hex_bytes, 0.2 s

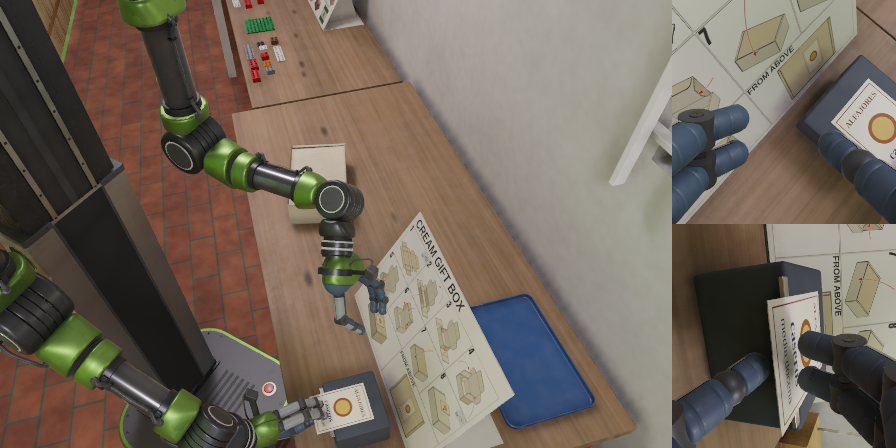R -79 975 376, 85 33 40, 33 -94 8, 16, tips 0 -17 145, 12 17 146, -12 15 146. L 28 842 512, 41 85 -34, -62 -2 -78, 40, tips 0 29 145, 12 -28 147, -12 -28 147. Base. Camera 1052, -3 74 67, 100 4 0

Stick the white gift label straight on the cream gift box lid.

800800800800800800EFB8008208008007E28008007DA801800800800800800800AF6800800800800800800800800800800800800
